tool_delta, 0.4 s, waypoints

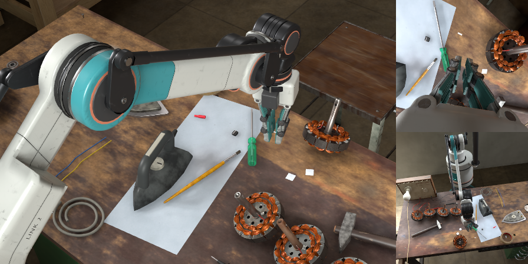R 89 1023 995, 0 100 1, 93 0 -36, 12. Camera 1102, -5 71 70, 100 8 0

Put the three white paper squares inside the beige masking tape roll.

R466552512501499495500
